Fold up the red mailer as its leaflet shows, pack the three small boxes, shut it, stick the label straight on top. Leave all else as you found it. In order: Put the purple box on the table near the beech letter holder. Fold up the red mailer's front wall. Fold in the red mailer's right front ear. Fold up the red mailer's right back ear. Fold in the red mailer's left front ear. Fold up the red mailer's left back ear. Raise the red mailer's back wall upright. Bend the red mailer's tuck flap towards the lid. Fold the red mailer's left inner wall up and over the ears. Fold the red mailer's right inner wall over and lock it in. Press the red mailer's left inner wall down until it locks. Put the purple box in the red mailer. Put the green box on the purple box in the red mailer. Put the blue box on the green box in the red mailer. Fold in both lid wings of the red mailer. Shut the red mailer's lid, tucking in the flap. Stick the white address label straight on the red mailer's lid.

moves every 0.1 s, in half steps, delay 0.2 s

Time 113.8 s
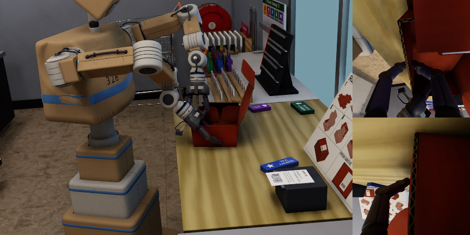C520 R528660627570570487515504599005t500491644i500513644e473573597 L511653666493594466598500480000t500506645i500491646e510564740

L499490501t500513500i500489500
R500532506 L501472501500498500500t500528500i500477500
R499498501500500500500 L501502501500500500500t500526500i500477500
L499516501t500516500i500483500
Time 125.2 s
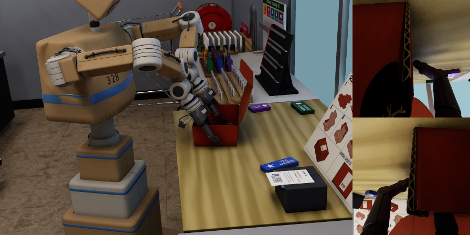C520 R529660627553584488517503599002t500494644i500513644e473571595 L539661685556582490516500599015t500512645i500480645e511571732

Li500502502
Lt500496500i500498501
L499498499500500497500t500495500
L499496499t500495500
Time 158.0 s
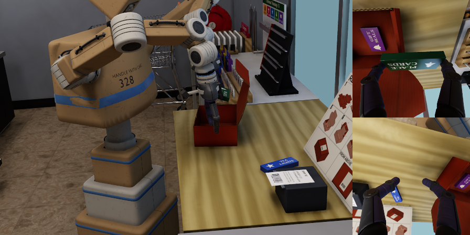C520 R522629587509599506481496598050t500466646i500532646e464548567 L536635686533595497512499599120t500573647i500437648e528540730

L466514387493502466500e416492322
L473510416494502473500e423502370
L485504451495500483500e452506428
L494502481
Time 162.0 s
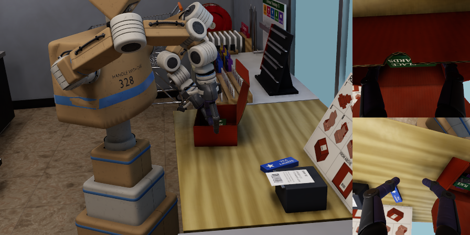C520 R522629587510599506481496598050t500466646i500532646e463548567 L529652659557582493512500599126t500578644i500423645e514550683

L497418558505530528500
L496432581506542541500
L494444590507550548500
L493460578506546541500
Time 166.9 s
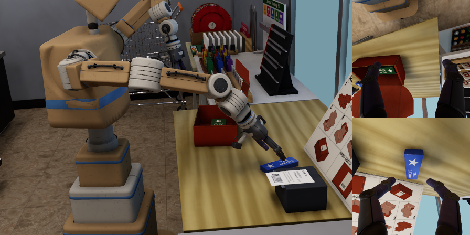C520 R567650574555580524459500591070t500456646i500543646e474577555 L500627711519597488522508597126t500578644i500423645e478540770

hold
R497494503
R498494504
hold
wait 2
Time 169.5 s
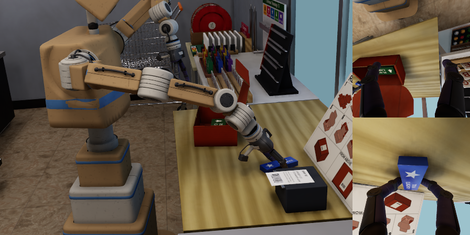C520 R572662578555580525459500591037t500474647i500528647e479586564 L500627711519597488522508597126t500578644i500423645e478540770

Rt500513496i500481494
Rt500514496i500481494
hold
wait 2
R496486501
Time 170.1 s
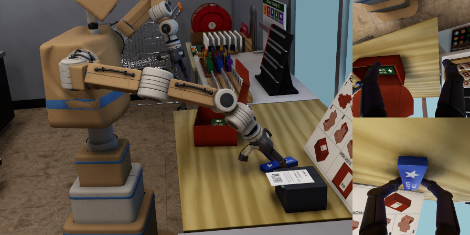C520 R572662578555580525459500591035t500474646i500526646e479586564 L500627711519597488522508597126t500578644i500423645e478540770

R493474501e500496497
R477456502500502500500
R456442503500504500500
R426426506500506500500 L497498500
R402424509500508500500
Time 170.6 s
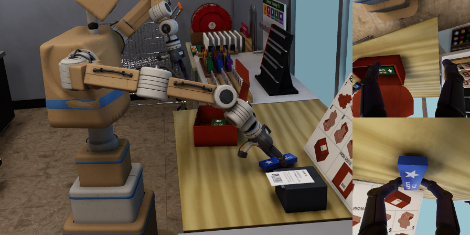C520 R570656578555580524460500592035t500474646i500526646e475581556 L500627711519597488522508597126t500578644i500423645e478540770

R390430520500512500500
R390440534501514501500
R393456556500518503500e468472478
R395470576500520503500e492466500
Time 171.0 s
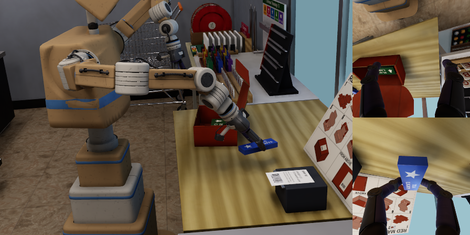C520 R551642580558579520467501594035t500474646i500526646e461573541 L500627711519597488522508597126t500578644i500423645e478540770

R402480588501522501500
R407484597501524501500
R430486609500524503500
R458490619500522503500
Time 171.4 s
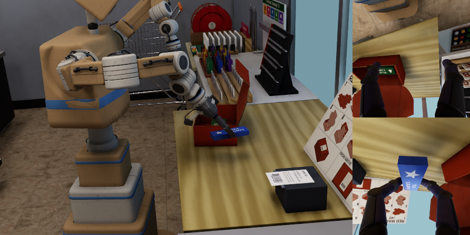C520 R530636595560579511481500598035t500474646i500526646e463566545 L500627711519597488522508597126t500578644i500423645e478540769

R481496630500522503500e589454669
R497498634500522500500e570466681
R506500636500520500500e549488676
R515502636500516500500e528504665
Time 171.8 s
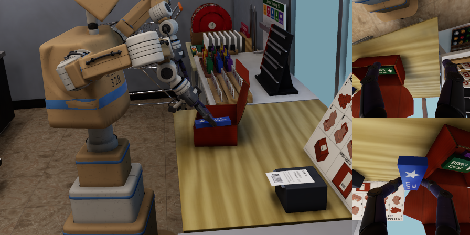C520 R523635619560580502497500600035t500474646i500526646e480557576 L500627711519597488522508597126t500578644i500423645e478540769

R519508632500512500500e512514650
R521508622501510499500e498520633
R518506595503508500500
R512504566
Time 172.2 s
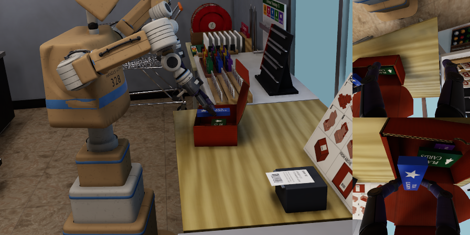C520 R527637647560580494508501600035t500474646i500526646e483558608 L500627711519597488522508597126t500578644i500423645e478540769

R506500530501500499500
hold
R497496497
R497496497
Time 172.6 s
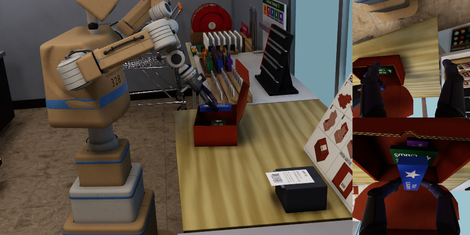C520 R529638659559580493512500599035t500474646i500526646e482561617 L500627711519597488522508597126t500578644i500423645e478540769

hold
hold
R499498496
hold
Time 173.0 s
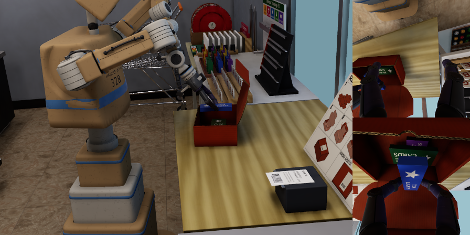C520 R529638659560580493511500599035t500474646i500526646e482561617 L500627711519597488522508597126t500578644i500423645e478540769

R497498494
R497498497
hold
hold
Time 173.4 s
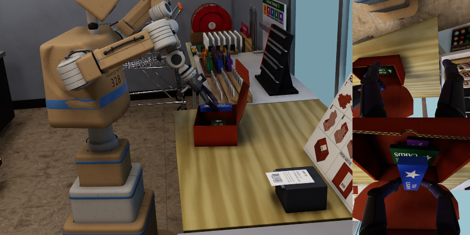C520 R529638659560580493511500599035t500474646i500526646e482561616 L500627711519597488522508597126t500578644i500423645e478540769

R497510497500502500500e498500507
R500526497
R503544497
R503554497
R503552497e510546502
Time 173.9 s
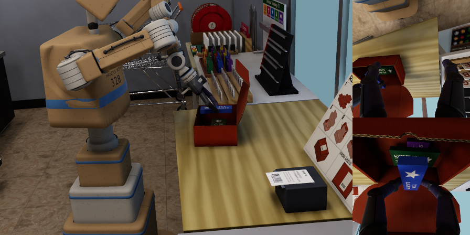C520 R530642658560580493512500599035t500474646i500526646e482563617 L500627711519597488522508597126t500578644i500423645e478540769

R500540497e510544502
R497524497e507532499
R497512497
hold
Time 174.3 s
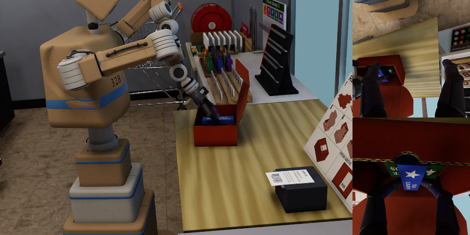C520 R531652658559580493512500599035t500474646i500526646e484571618 L500627711519597488522508597126t500578644i500423645e478540769

hold
R497498500
hold
Rt500510497i500486496 Lt500493502i500509501
Rt500503499i500495499 Lt500486502i500515501
Rt500499500i500501500 Li500511501
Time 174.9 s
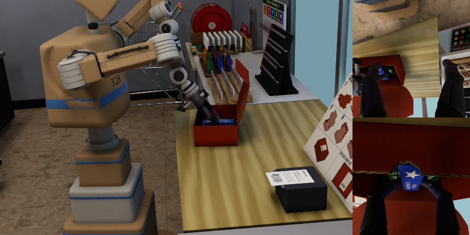C520 R531653658560580493512500599035t500474646i500526646e484572618 L500627711519597488522508597126t500578644i500423645e478540769

Rt500497500i500503500 Lt500489500i500512500
Rt500495500i500505500 Lt500493500i500512500
Rt500491500i500509500 Lt500494500i500512500
Ri500507500 Lt500495500i500512500
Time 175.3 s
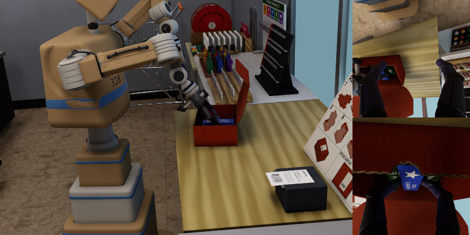C520 R531653658560580493512500599040t500471646i500528646e484572618 L500627711519597488522508597106t500562646i500439647e478540769

Rt500496500 Lt500494500i500512500
Lt500493500i500512500
Lt500492500i500512500
Lt500492500i500512500
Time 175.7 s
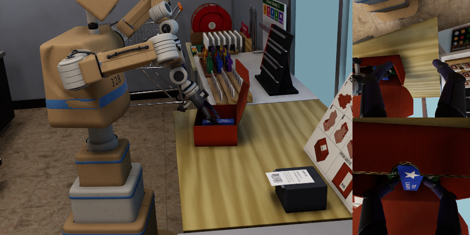C520 R531653658560580493512500599055t500464646i500535646e484572618 L500627711519597488522508597084t500554646i500454647e478540769

Lt500492500i500512500
Lt500492500i500512500
Lt500492500i500511500
Lt500489500i500505500
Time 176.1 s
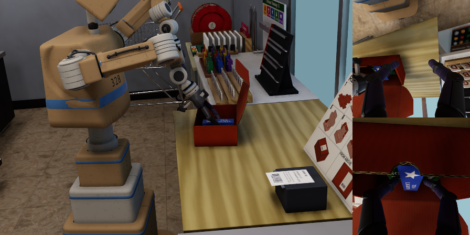C520 R531653658560580493512500599055t500464646i500536646e484572618 L500627711519597488522508597060t500544646i500468647e478540769

Lt500488500i500504500
Lt500488500
Lt500497499i500506499
Lt500488496i500520493
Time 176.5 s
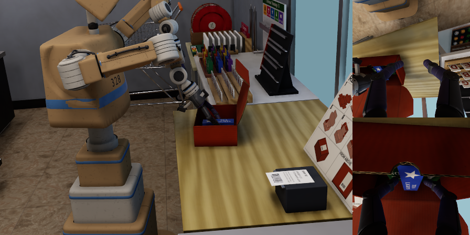C520 R531653658560580493512500599055t500464646i500536646e484572618 L500627711519597488522508597039t500531646i500476647e478540769

Lt500495499i500506499
Lt500486497i500514495
Lt500502502i500489503
R497494497 L500496497i500489503
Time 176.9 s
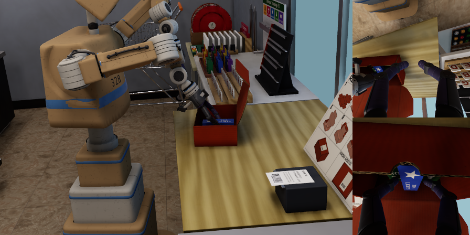C520 R531653658560580493512500599055t500464646i500536646e484572618 L500627711519597488522508597017t500522644i500488644e478540769

R497480497e497482503 L513494499496508498500
R497462497e494468500 L533492500490516495500t500502501
R496436493501498501500e489438491 L562488499483530491500
R492420483501492504500e486418470 L586484499478540488500
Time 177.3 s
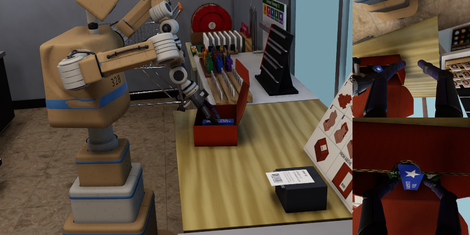C520 R531651658560580493512500599055t500464646i500536646e483568618 L502627711519597485525510596028t500523646i500478646e477542772

R486426456502482511500 L599480501475546485500
R477440428506470521500 L608480501472550482500
R472456408509460527500 L608480498472550482500
R468464398509454530500 L608480501472548482500e523530492
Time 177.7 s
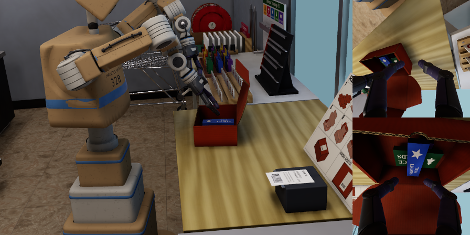C520 R529637653556583499503499600055t500464646i500536646e482554602 L520624711519591464553521582029t500523646i500477647e477552782

R475470397510450526500 L606480502472548482500e535522470
R489468398515448519500 L607480504472548482500
R515470401520452506500 L593484500475542485500
R539468404523454495500 L577486497479534487500
